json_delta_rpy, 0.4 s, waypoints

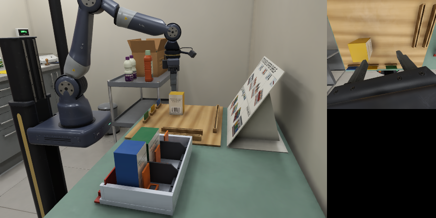R 500 84 1020, 0 -1 -100, 22 -98 1, 78. Base. Camera 668 -911 1254, -20 93 -32, 98 20 -3

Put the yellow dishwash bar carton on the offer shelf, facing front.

{"arm": {"position": {"x": 3.1, "y": 71.8, "z": -17.8}, "rotation": {"roll": 0.4, "pitch": -0.3, "yaw": -12.5}}}
